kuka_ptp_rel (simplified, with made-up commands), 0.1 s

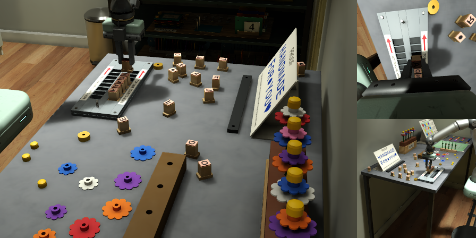R joints -38 18 -10 104 4 58 116, 454 233 83, 0 0 -100, 100 0 0, 23. Torso joints 539. Base. Camera 925 -948 668, -22 82 -53, 97 24 -3

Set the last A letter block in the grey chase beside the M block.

PTP_REL {A1 0.02, A2 0.68, A3 0.08, A4 0.44, A5 0.16, A6 -1.10, A7 -0.06}
GRIP(0.0)
